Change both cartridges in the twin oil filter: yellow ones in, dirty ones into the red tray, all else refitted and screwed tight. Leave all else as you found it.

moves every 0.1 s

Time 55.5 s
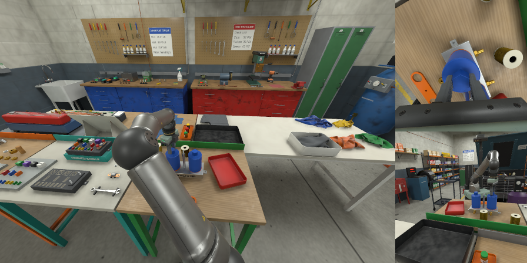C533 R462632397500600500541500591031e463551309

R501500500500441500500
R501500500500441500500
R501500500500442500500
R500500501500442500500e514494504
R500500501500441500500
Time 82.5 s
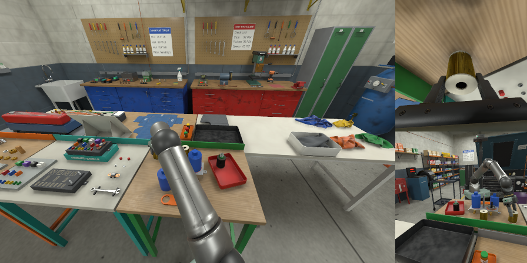C533 R425659428472594519443500418057e473570338

hold
R500500500500500500494
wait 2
R500493500500502500500
R502484499500506500500
R509472494500519500500
R517463489500533500500
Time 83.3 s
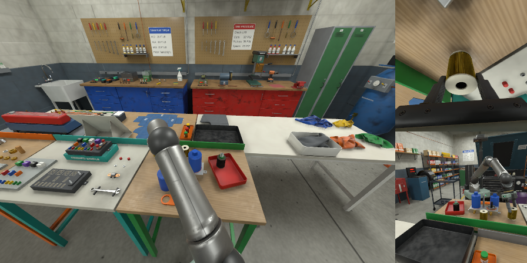C533 R427652427475594523432500427057e472565334

R524462482500540500500
R530466477500542500500
R534470474500543499500
R537473471500543499500e485482458
R538477469499543499500e486487461
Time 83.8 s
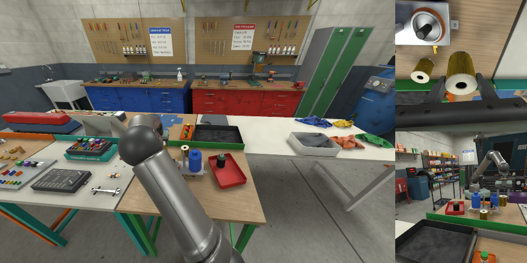C533 R445633412501594535400499504057e466550311

R539481468499543500500e488491466
R538487469500541499500
R535494470500537499500
R524502479500527499500
R513508489499517499500
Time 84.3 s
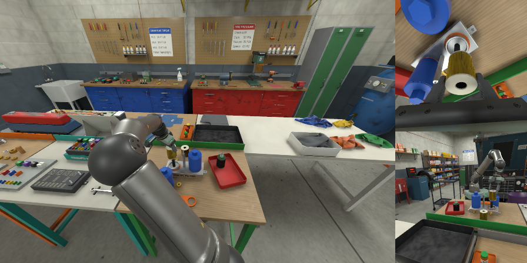C533 R461628399520594528421499561057e461547297

R505507495499509499500
R502502499500503500500
hold
hold
R499505500
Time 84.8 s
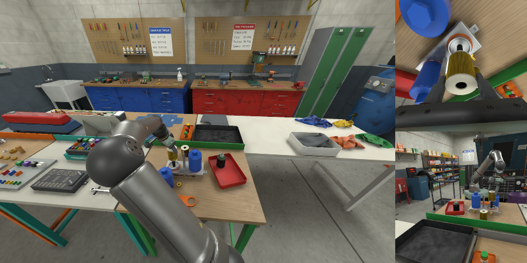C533 R463630398523594525426500567057e459549297

R500509500
R500511500
R500512499
R500518500
R500524501
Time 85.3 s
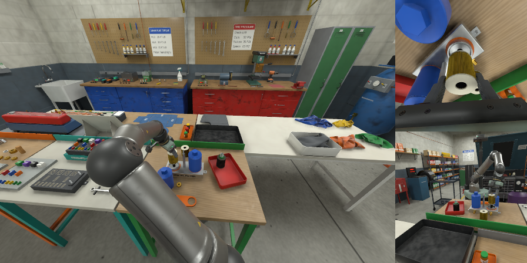C533 R463639398523594525426500567057e457551298

R500527500
R501525500
R500519500
R500512500
R500506500
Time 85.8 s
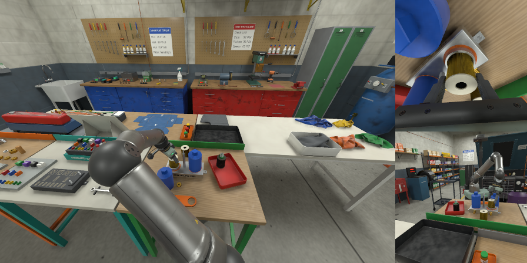C533 R463649397523594525426500567057e455554301

hold
hold
R500502500500500500517
hold
hold
hold
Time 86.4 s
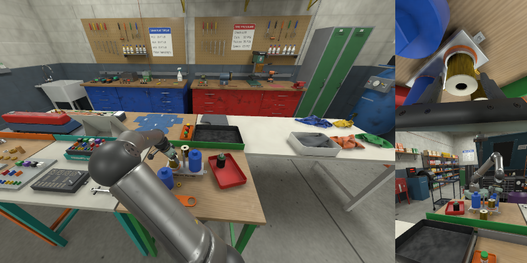C533 R463649397523594525426500567074e454555301

R500497500
R500494500
R500488500
R500481500
R502469501500500500476
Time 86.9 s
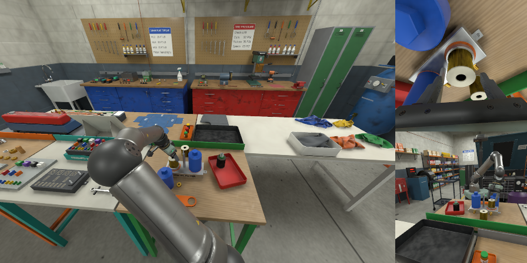C533 R463644397523594525426500567074e456553300

R506456501
R514451502e516483491
R525455504e518484495
R536465506498490501500e531479499
R544476507496473502500
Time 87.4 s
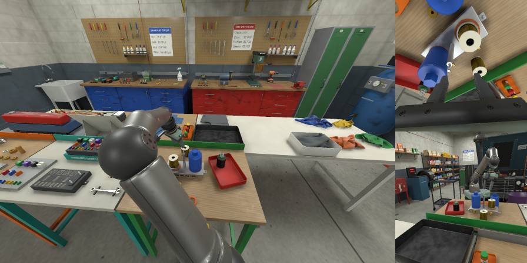C533 R473621399521594526422500562050e467543297

R549487507494460503500
R550496507493455502500
R550503507493454501500
R550509506493453500500
R550513505493452499500
